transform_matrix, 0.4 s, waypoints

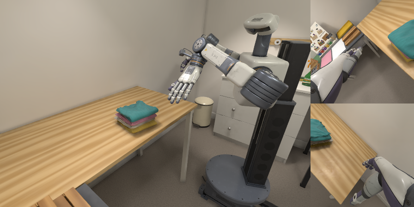R 421 -71 1021, 2 10 -99, 98 -18 1, 96, tips 15 -12 123, 21 106 124, 4 106 125, -13 107 121, -28 103 103. L 424 348 1011, -6 -8 -99, -54 -84 10, 30, tips 56 -104 74, 26 -144 97, 4 -153 102, -18 -145 97, -40 -123 85. Base. Camera 397 1096 1315, 20 -88 -42, -98 -22 1
right matrix: 0.181 0.983 0.023 0.421 0.978 -0.182 0.098 -0.071 0.101 0.005 -0.995 1.021; gripper: 0.096; thumb: 0.015 -0.012 0.123; index: 0.021 0.106 0.124; middle: 0.004 0.106 0.125; ring: -0.013 0.107 0.121; little: -0.028 0.103 0.103
left matrix: 0.841 -0.538 -0.061 0.424 -0.541 -0.837 -0.083 0.348 -0.007 0.103 -0.995 1.011; gripper: 0.030; thumb: 0.056 -0.104 0.074; index: 0.026 -0.144 0.097; middle: 0.004 -0.153 0.102; ring: -0.018 -0.145 0.097; little: -0.040 -0.123 0.085
base: 0.000 0.000 0.000

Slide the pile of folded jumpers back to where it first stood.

right matrix: 0.181 0.983 0.024 0.421 0.978 -0.183 0.098 -0.071 0.101 0.005 -0.995 1.021; thumb: 0.015 -0.012 0.122; index: 0.021 0.107 0.124; middle: 0.004 0.107 0.125; little: -0.028 0.104 0.103
left ring: -0.018 -0.144 0.097
base: 0.000 0.000 -0.118
